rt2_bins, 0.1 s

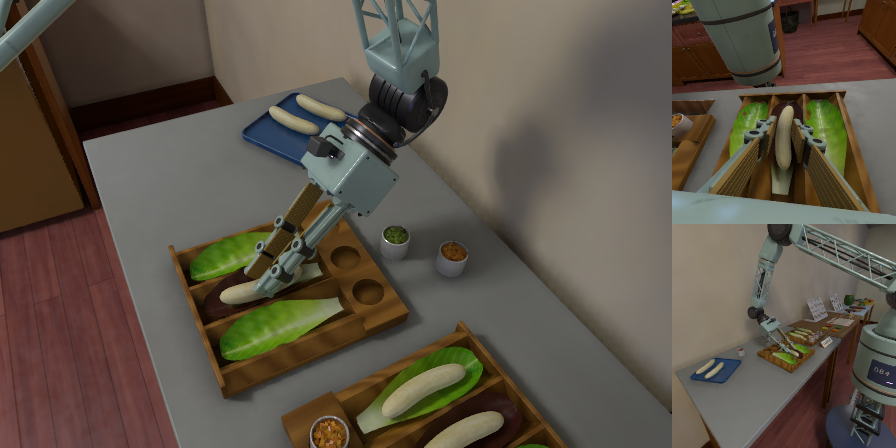R 218 -499 59, -14 75 -65, 97 -2 -24, 32. Base. Camera -254 -346 689, 60 -34 -73, -46 -89 4

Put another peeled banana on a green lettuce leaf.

0 129 128 135 126 128 128 208 128 128 128
